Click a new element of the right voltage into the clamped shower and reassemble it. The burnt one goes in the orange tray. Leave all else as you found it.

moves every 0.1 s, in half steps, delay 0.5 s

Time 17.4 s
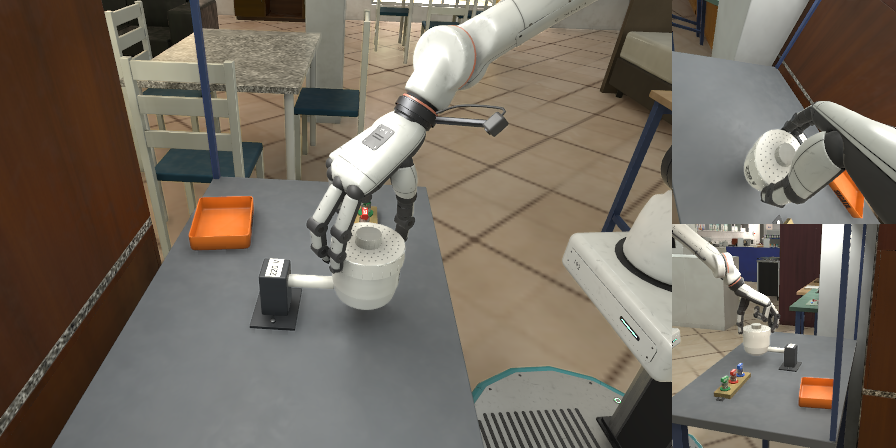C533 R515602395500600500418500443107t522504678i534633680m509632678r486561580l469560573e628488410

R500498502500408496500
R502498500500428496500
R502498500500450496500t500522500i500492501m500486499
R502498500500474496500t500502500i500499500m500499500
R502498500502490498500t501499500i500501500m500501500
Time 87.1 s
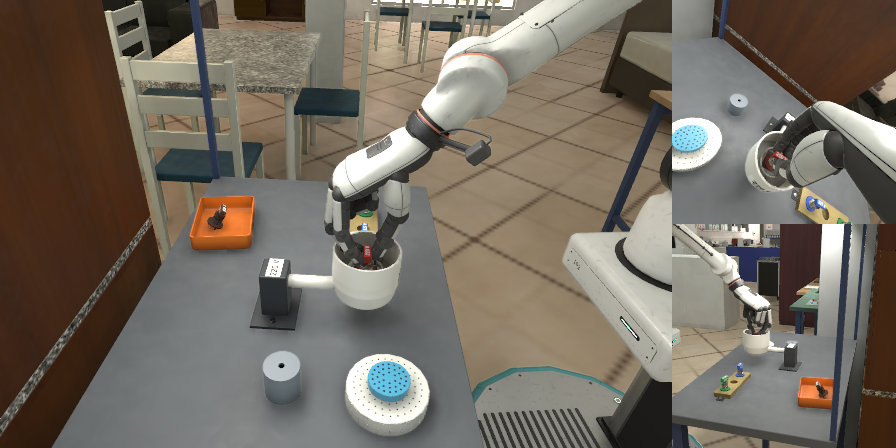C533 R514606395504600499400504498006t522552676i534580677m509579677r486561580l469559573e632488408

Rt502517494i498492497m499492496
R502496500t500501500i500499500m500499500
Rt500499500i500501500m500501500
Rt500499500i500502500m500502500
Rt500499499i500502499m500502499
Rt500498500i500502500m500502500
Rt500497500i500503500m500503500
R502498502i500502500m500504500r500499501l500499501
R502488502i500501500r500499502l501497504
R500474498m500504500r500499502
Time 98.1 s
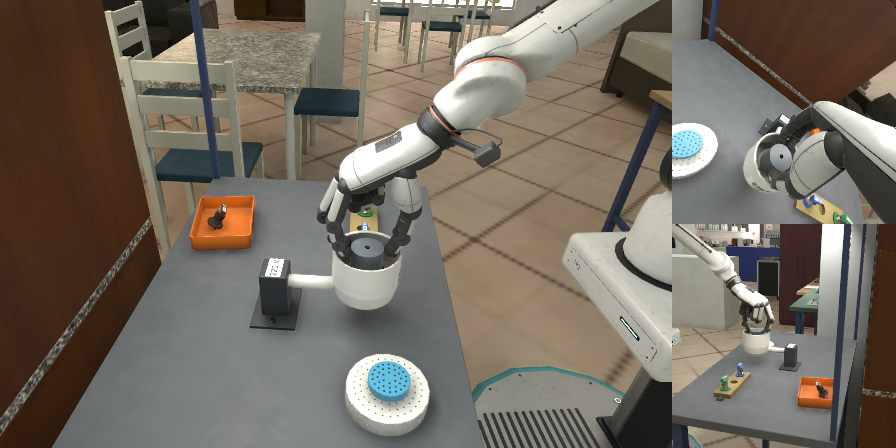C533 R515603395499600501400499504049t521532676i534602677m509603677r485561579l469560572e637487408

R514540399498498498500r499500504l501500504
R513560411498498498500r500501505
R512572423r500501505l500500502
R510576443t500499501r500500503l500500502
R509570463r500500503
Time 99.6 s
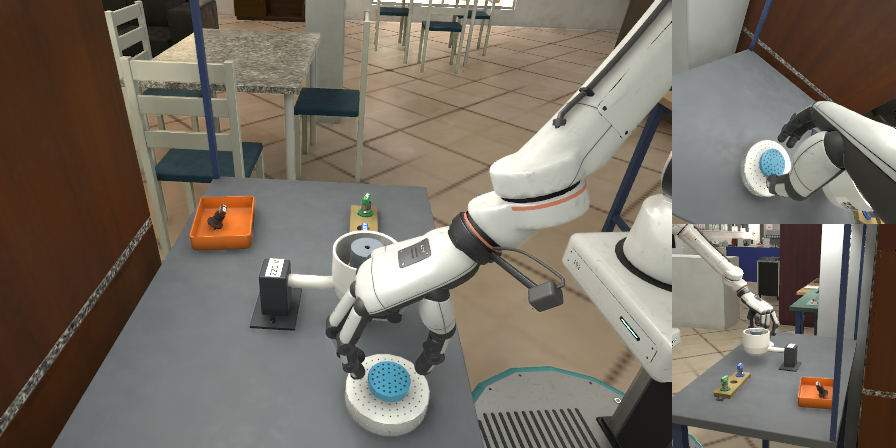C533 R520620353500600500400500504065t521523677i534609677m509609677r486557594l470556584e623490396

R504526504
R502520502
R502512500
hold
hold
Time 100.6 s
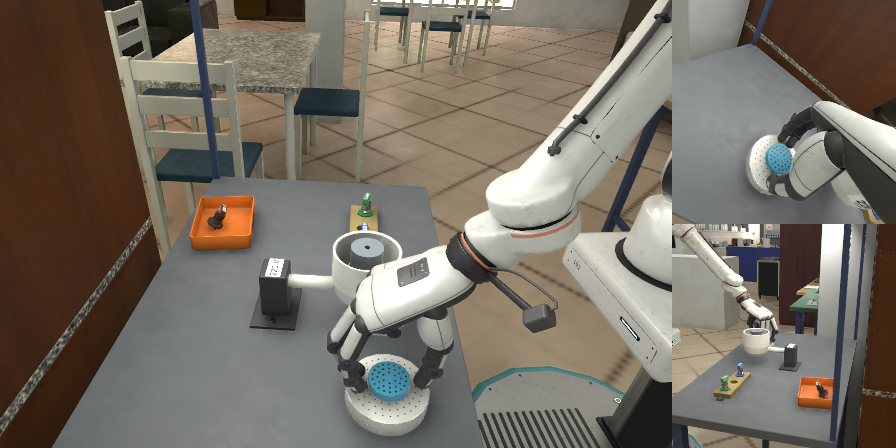C533 R521627353500600500400500504065t521523677i534609677m509610677r486557594l470556585e619492394

Rt500502499i500499499m500499499
Rt501506498i499499499m500499498r500500497l501500498
Rt501508498r500500496l501501496
Rt501509499i499497500m500497499r500500496
Rr500500496l501501496
Ri500495499r500500496l501501497
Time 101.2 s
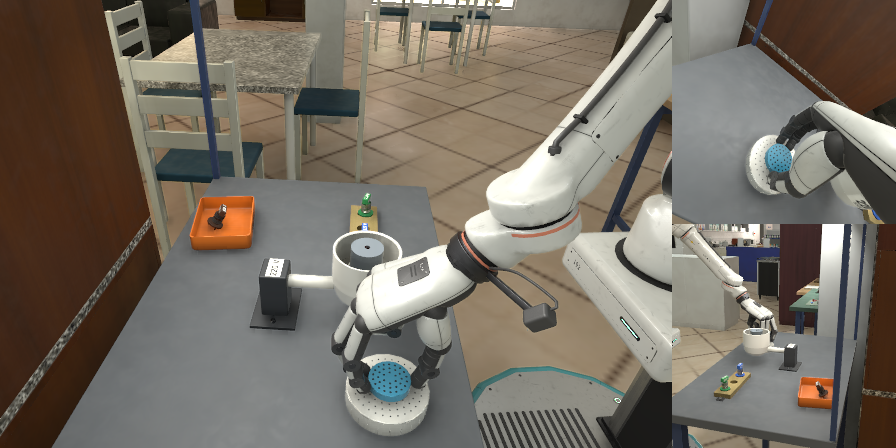C533 R521626353500600500400500504052t521529677i534602679m509602679r486557594l470556585e619492394

Rm500496499r500500496l500501497
Rr500501496l500500497
R500488502r500501496l500501497
R500474502
R500456506i499496500r499502498l500501498
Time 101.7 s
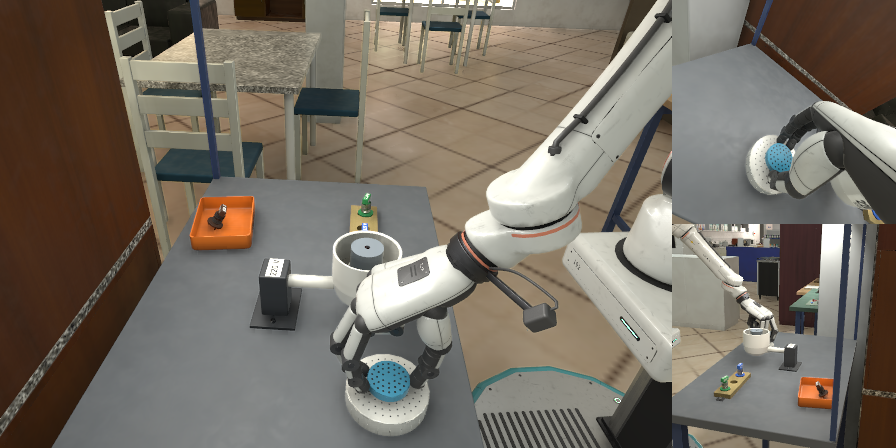C533 R521626353500600500400500504052t522530677i534604678m509604678r486557589l470557580e619492394

R501444510
R498424522
R495414538498500500500r500501499
R493416561
R490426579498500500500
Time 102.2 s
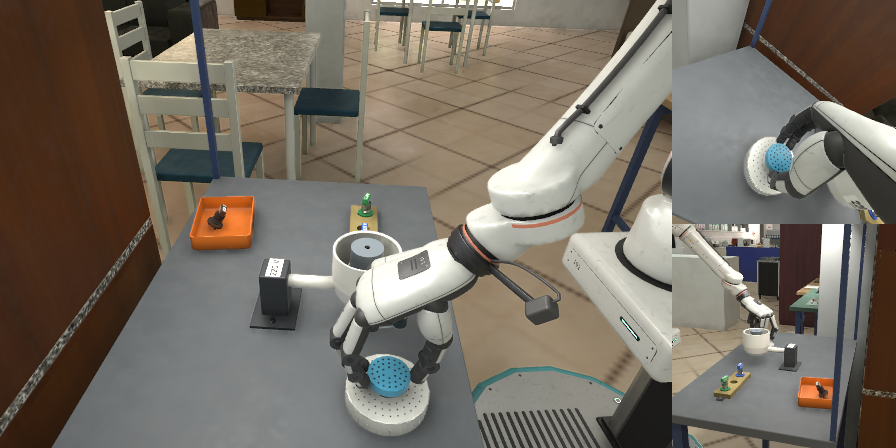C533 R521623353500600500400500504052t522530677i534603678m509603678r486558583l470558575e621491394

R487442593
R484456604
R484474606500500500500
R486488603
R490504585500500500500
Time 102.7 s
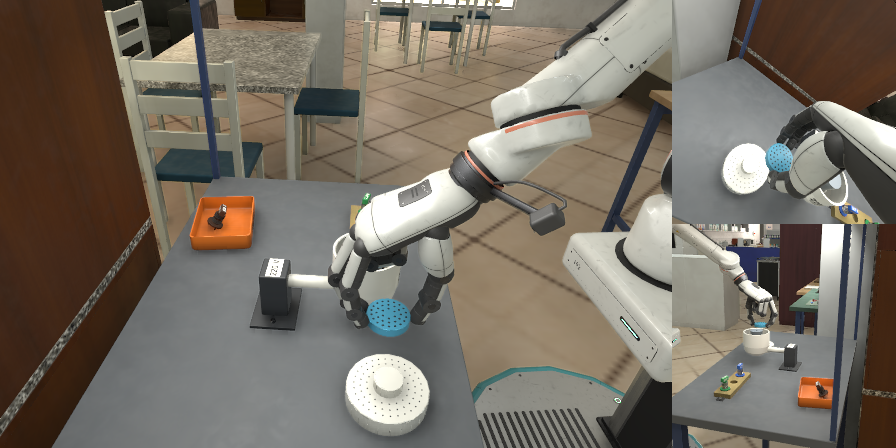C533 R519603363500600499400500504052t522530677i534603678m509603678r486560582l469559575e633488403

R492514559
R496516532
R501512512
R502506502
hold
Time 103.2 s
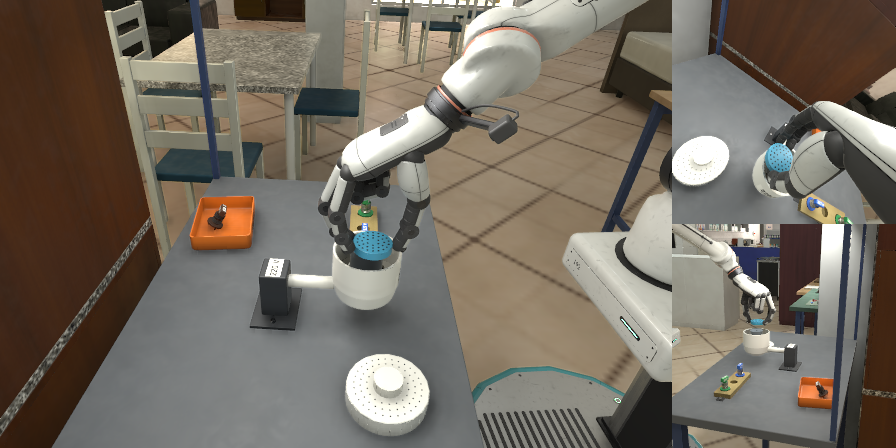C533 R515595390500600497400500504052t522530677i534603678m509603678r486560582l469558575e641487408

hold
hold
hold
R502500500
hold
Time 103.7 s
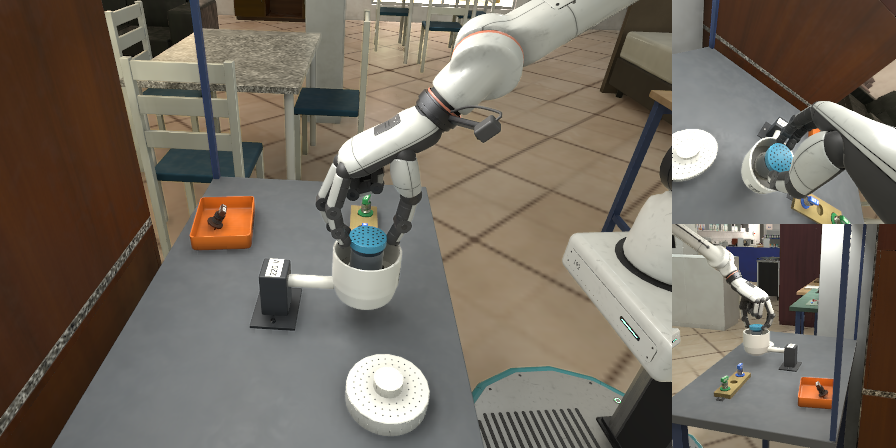C533 R514598395500600497400500504052t522530677i534603678m509603678r486560582l469558575e639487408

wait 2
R500504500
R500508500
R500510500498500498500
R502508500
R502508502500500500500
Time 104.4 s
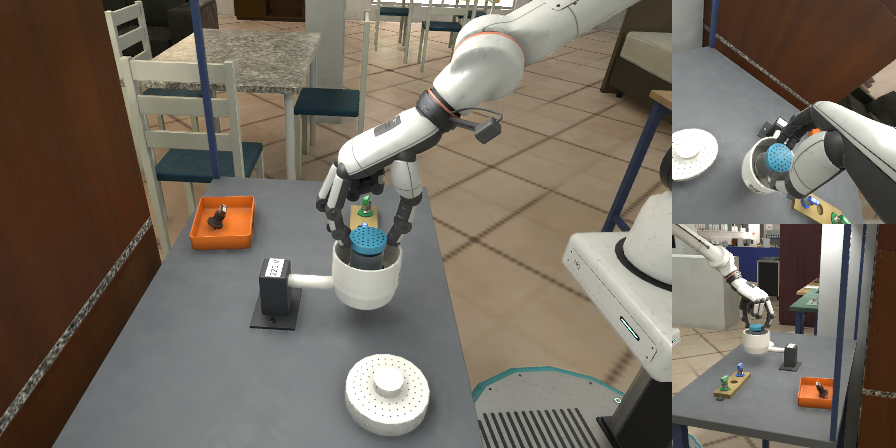C533 R515598395500600497400500504052t522530677i534603678m509603678r486560582l469558575e639487408

R502508502
R500508500
R500506500
hold
hold
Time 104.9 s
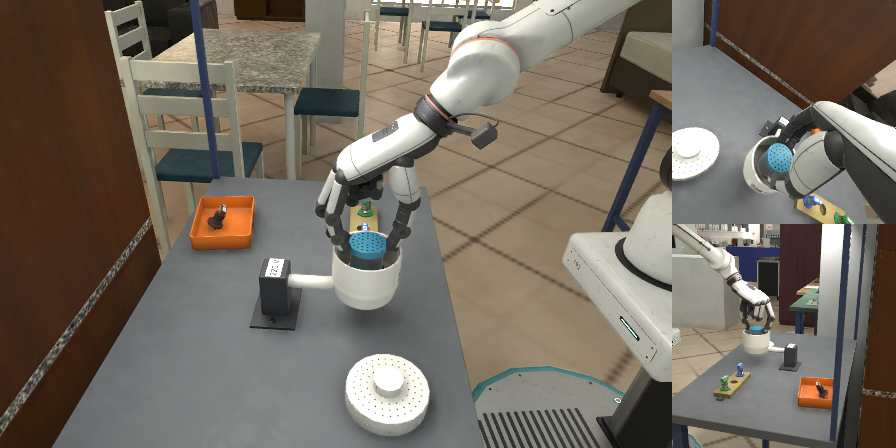C533 R514601395501600496400501504052t522530677i534603678m509603678r486560582l469558575e637487408

Rt501506499i500497499m500498500
R502500502t500502500i500499500m500499500
Rt500499500i500501500m500501500
Rt500498500i500501500m500501500
Rt500498500i500502500m500502500
R500500500t500498500i500503500m500503500
R500500500t500498500
R500498500t500498500i500502500r500500501l500500501
R502488500t500498500m500503500
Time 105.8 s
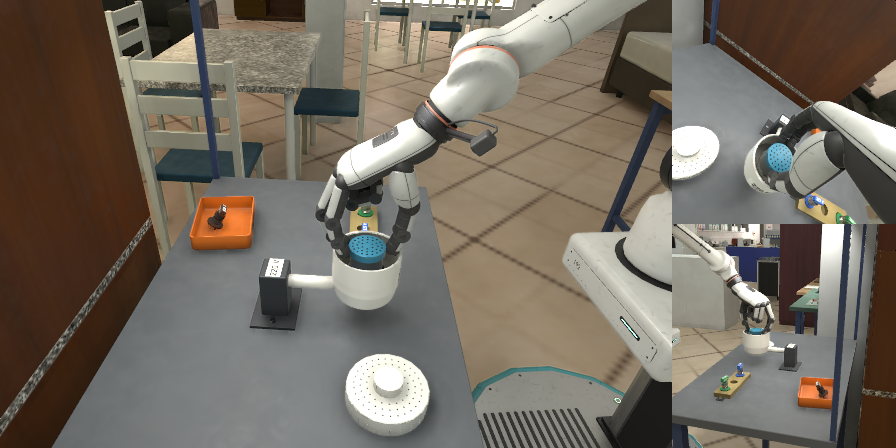C533 R514602395501600497400501504054t522529677i534604678m509604678r486560582l469558575e636487408

R502476498
R504468478r500499502l501499501
R508468453m500499500r500497504l501497504
R513480429502500500500t500501500i500499500r500497505l500499504
R513496413t500498500i499502500m500502501r500497505l500500504
R513516409t500492500i499508500m500508501r500500503l500501504
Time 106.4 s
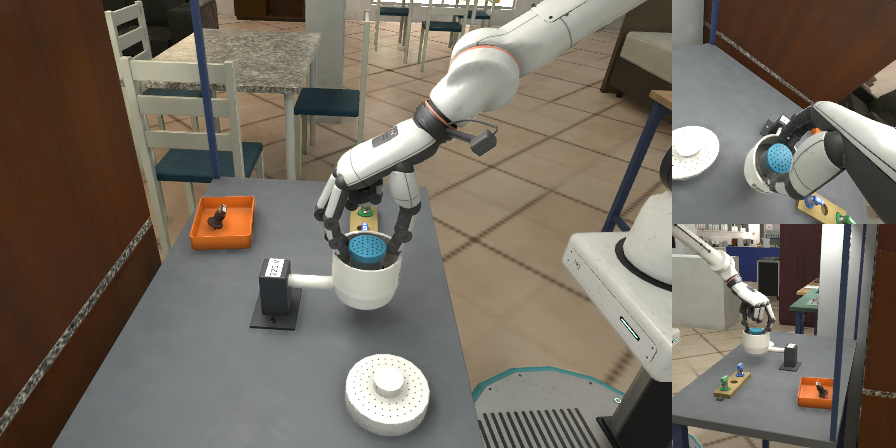C533 R514602395501600497400501504060t521526677i534607678m509606678r486560583l469559575e637487408

R513530411500500500500t500487500i500513500m500514500r500500503l501500502
R514544415t500483500i500516500m500516500r500500503l501500502
R512554425500498500500t500482500i500517500m500517500r500500503l501499502
R511566437t500482500i500518500m500517500
R510572447500500500500t500484499i500515499m500516499r500501502
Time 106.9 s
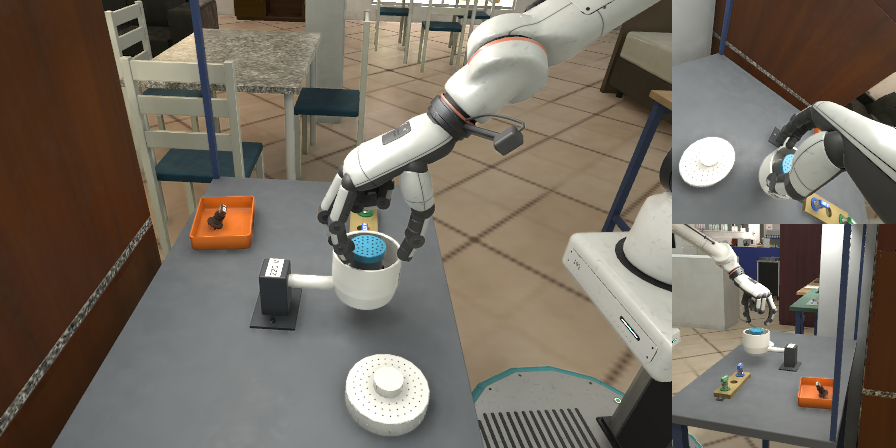C533 R517596381500600498400500504061t521525677i534607678m509607678r486556588l469557580e639487407

R507566465l500499501
R506556477
R503538490
R502522496
R502510500
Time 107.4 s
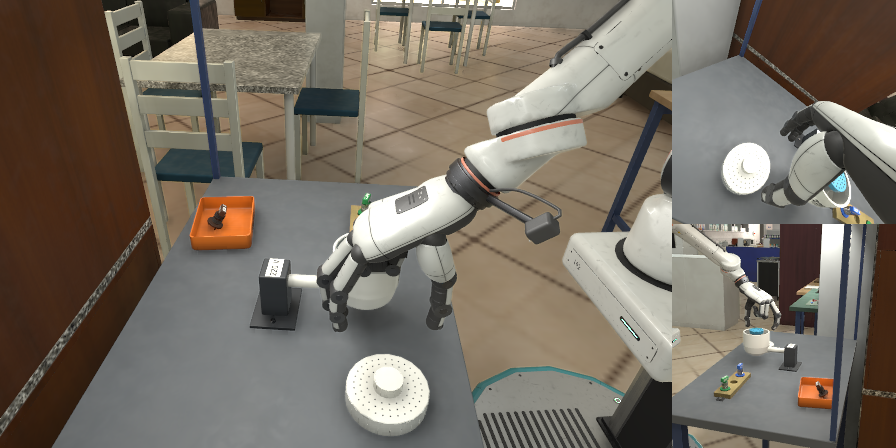C533 R519609359500600500400500504109t521502677i534632679m509631679r486556593l470556583e630488401

hold
hold
hold
hold
hold
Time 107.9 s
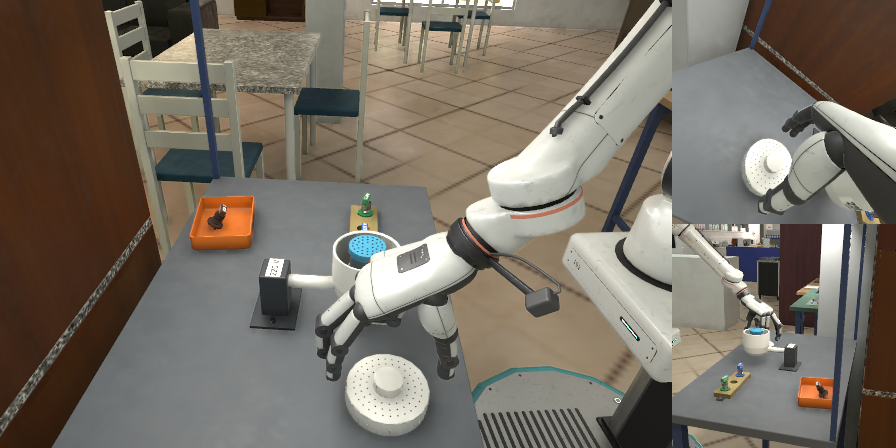C533 R520622353500600500400500504128t521492676i534640678m509641678r486557594l469555584e622491395

R500496504
hold
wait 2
R502508502
R502518502
R502530502
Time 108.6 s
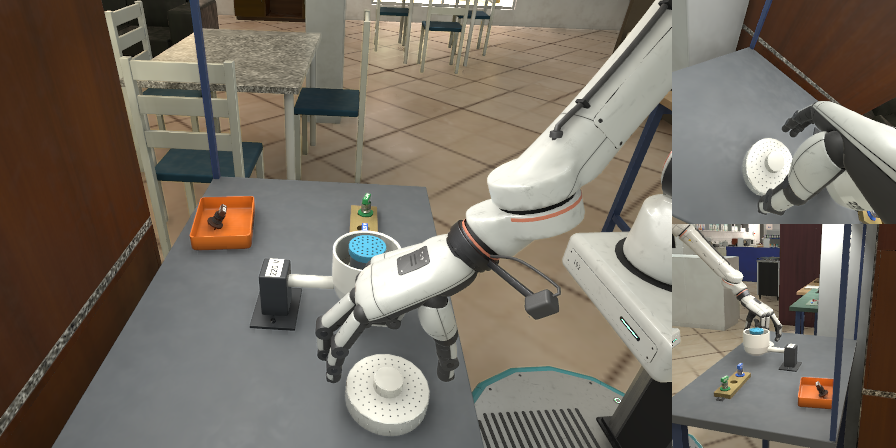C533 R520622353500600500400500504128t521492676i534640678m509641678r486557594l469555584e622491395

R502536502
R502536504
R502528502t500505500i500496500m500496500
R502518502t500510500i500490500m500491500
R502508502t500513500i500488500m500487500
Rt500505501i500497501m500497501
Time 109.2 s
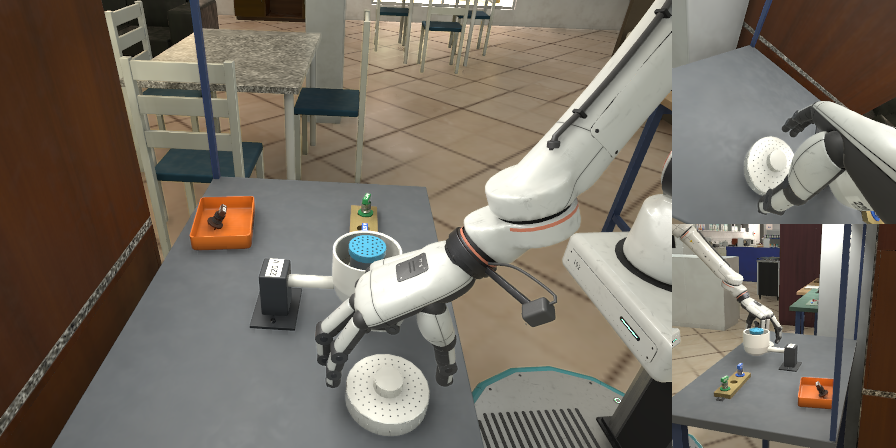C533 R520626353500600500400500504128t521492676i534640678m509641678r486557594l469555584e619492394

R500498502t500517501i500492501m500493500r500501497l501501498
Rt501532500i499485501m499487499r500500496l501501496
Rt502540498i499479500m499481498r500500496
Rr500500496l501501496
Rt502540497i498478500m500480498r500500496l501501497
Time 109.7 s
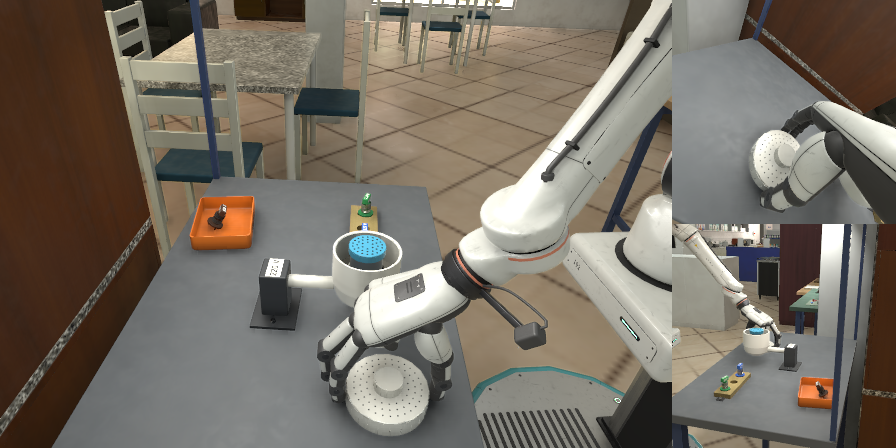C533 R520633353500600500400500504111t521500676i534632678m509633677r486557594l469555584e615494391

Rr500500496l501501497
Rr500501496l500501497
hold
Rr499501496l500501497
hold
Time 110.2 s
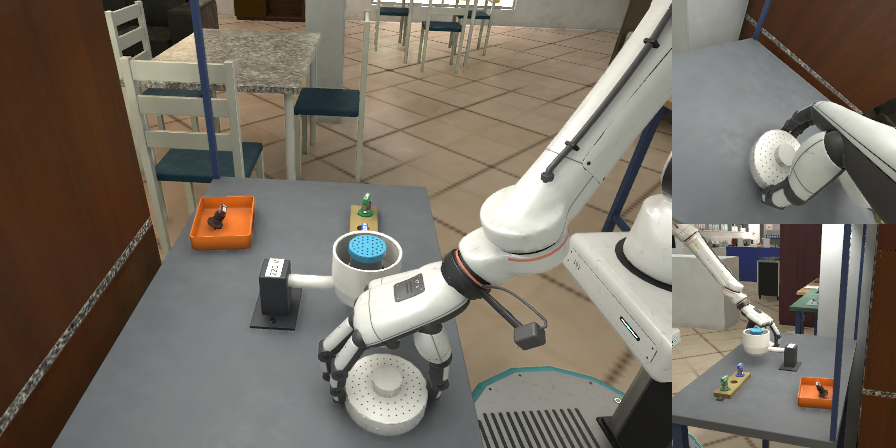C533 R520633353500600500400500504107t521503677i534631678m509631678r486557589l470556580e615494391

R502488502t502538498m500481499r499501497l500501497
R502474502
R500454502i498479501m500482499r500502498l500501498
R500440504
R501430508500496500500
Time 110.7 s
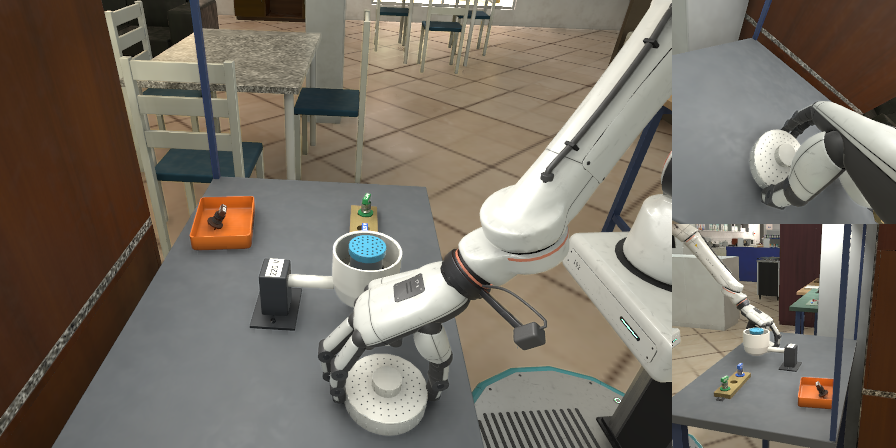C533 R520633353500600500400500504106t521503677i534631678m509631678r486558584l470558576e615494391

R499426512500492500500t502540497i498478500m500481498r499502499
R499432514500488500500
R499438514500484500500
R497448516500484500500
R497454516500484500500
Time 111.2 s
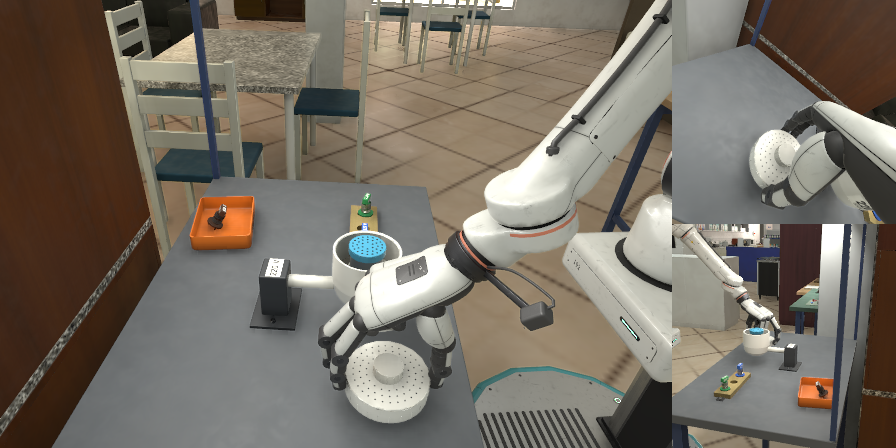C533 R520625354500600500400500504106t522503677i534631678m509631678r486559580l469560572e620491394

R497458518500484498500
R499462518500484498500
R500464520500484500500
R500468522500484500500t501539497
R498468522500484500500
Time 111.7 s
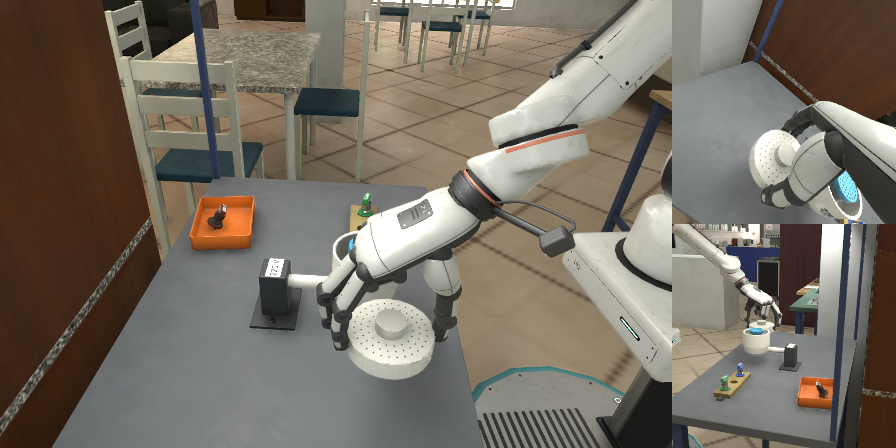C533 R520608357499600500400499493106t522503677i534631678m509631678r485561579l469560572e631488401

R498470524502484500500
R498470526500484500500t501538498i498480500m500483499
R498470528500482498500t501536499i498481501
R496472532500482498500t501535499m501484499
R495474537500480500500t501534499i499482501
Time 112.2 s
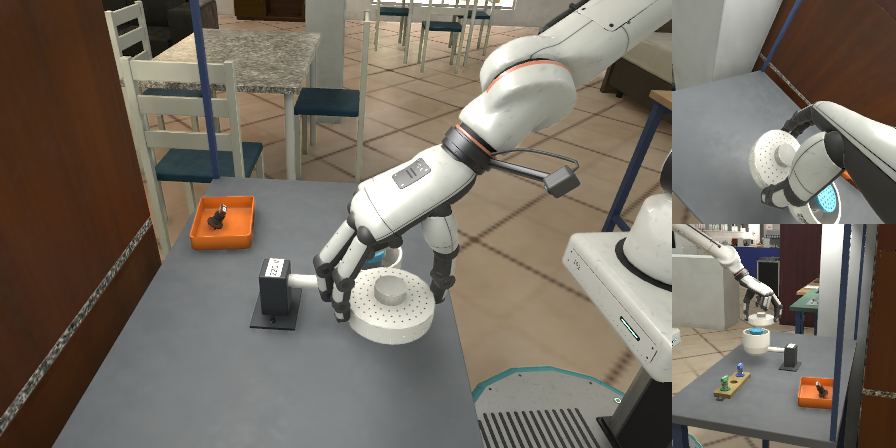C533 R519598361500600499403500478106t521503677i534631678m509631678r485561579l469560572e637487405

R495476540500480500500t501535499
R495478544500478500500t502539498i498479500m500482499
R496482550500476500500t502540498
R494488557500476500500
R493500563500476498500
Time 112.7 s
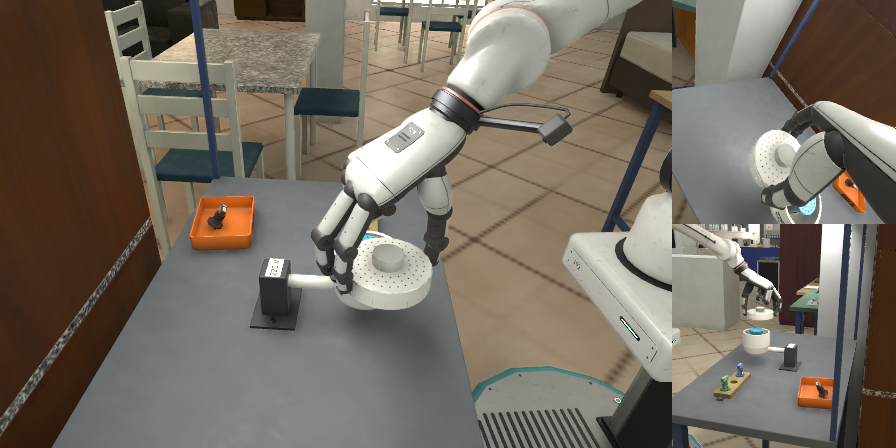C533 R518590368501600500407500462107t521503677i533631678m509631678r485561579l469560572e639487407

R491512565500474498500
R493534563500474500500
R494548555502478500500
R498550532502484498500
R501540514502490498500
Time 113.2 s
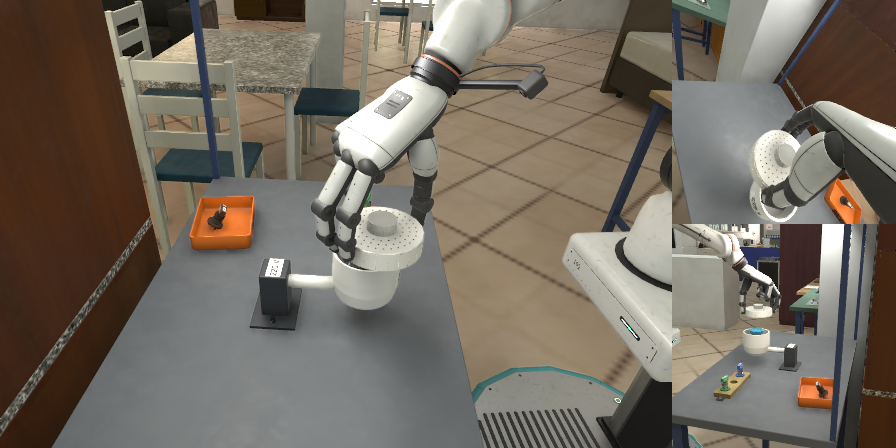C533 R517585379500600499416500445106t521503677i534630678m509631678r485561579l469560572e638487408

R502532504
R502524502
R502516502500500502500
R502510502
hold
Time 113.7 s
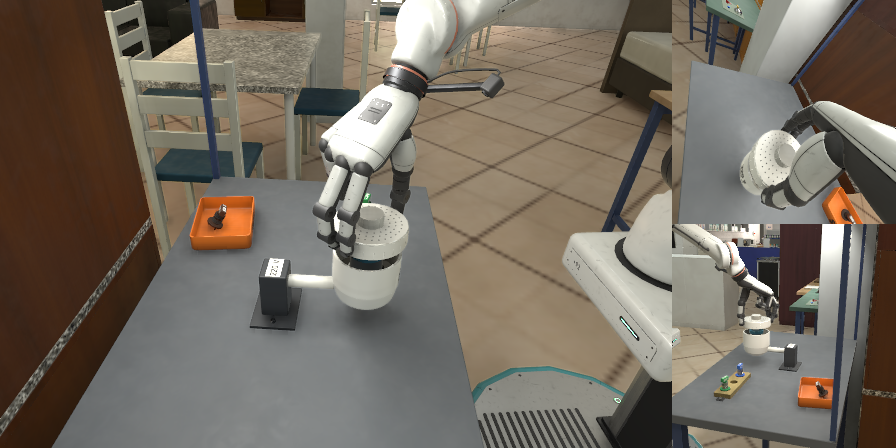C533 R515593394500600499430500428106t521503677i534630678m509631678r485561579l469560572e626489411

hold
hold
R502500502500518500500t503541497i498477500m500480498
R502500502500538500500t503542497m500479498
R502500502502548500500
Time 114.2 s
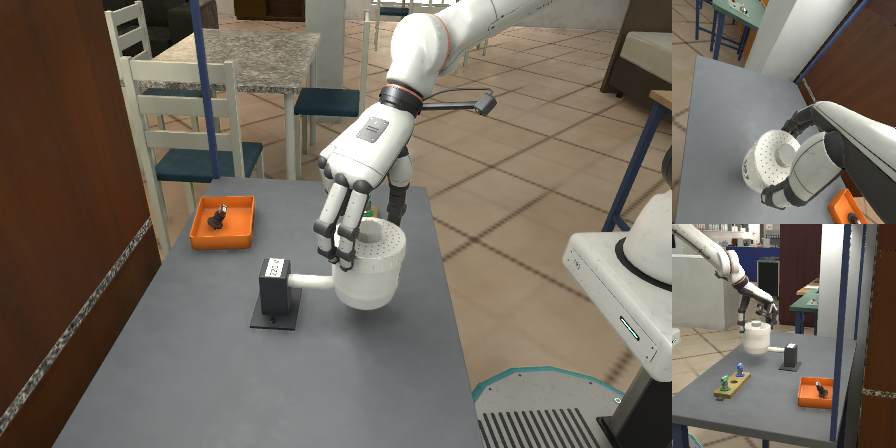C533 R514600395500600499433500426106t521503677i534631678m509631678r485561579l469560572e623489412

R504500502502550500500m500480498
R504500502502548500500
R504500502502544500500t502541497
R504500502502538500500
R502500502502534500500t501540497i497478500m500481498
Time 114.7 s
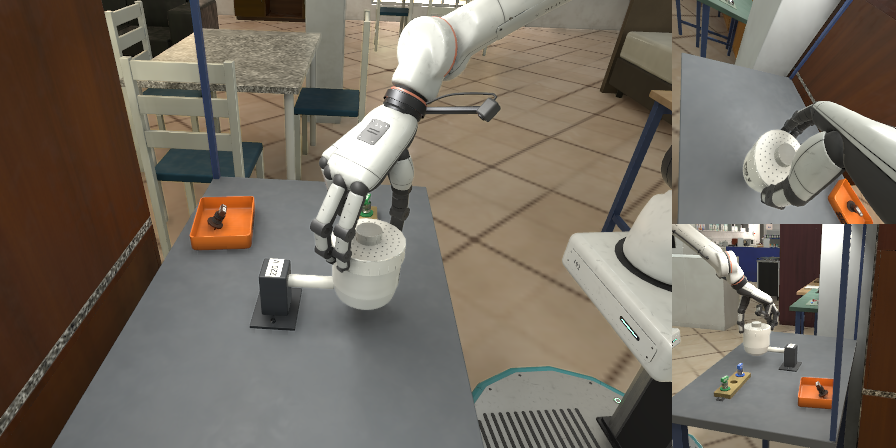C533 R514601395501600499423500436106t522503677i534631678m509631678r485561579l469560572e626489411

R502500500502532500500
R502500500502530500500t501539497
R502500500502530500500
R502500500500530500500t501538498i498479501m500482499
R502500500500530500500t501536499i498481501m500484499
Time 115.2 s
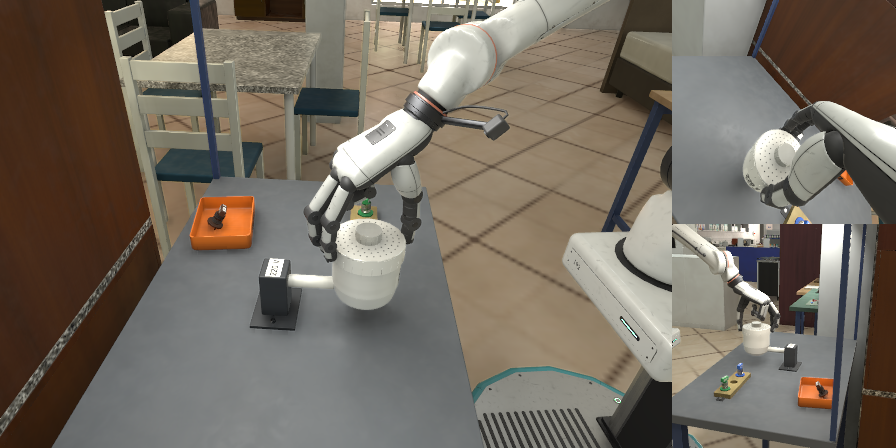C533 R514601395501600499405501470106t522503677i534631678m509631678r485561579l469560572e635487409

R502500500500532500500t500534499
R502500500502536498500
R502500500502544498500t501538498i498479500m500482498
R504500500502552500500t502541497i498478500m500481498
R502500500500564500500
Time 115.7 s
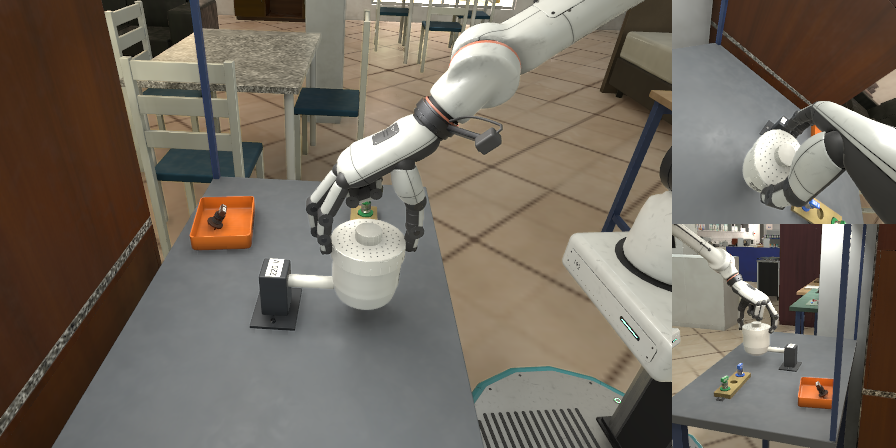C533 R514601395500600500400500499106t522503677i534631678m509631678r485561579l469560572e637487408

R502500500500580498500
R502500502502592498500t502540497
R502502502502596498500t501538498i498479501m501482499
R502502500502596498500
R502502502502596498500t501537498i498481500m500484498
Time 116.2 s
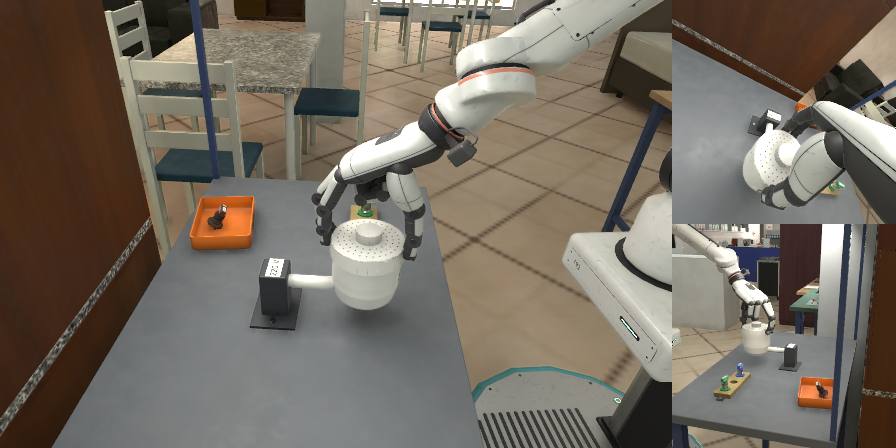C533 R514601395500600500406500534106t521503677i534631678m509631678r485561579l469560572e635487406

R502502502500596498500t502539498i498480500m500483498
R502502502500596496500t502541497i497479500m500482498
R502502502500596496500
R502502504500594498500t502540498i498480500m500483499
R502504504500596498500
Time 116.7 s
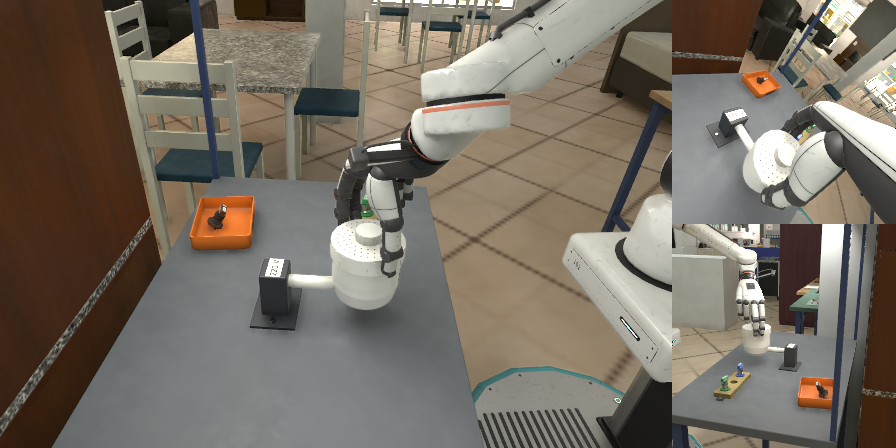C533 R514601395499600500467500594106t521503677i534630678m510631678r485561579l469560572e617492398

R504504504498596498500t503539498i498481500m500484499
R504504504498596498500
R502504504498594498500
R502504504498588498500t504538499
R504504504496572500500
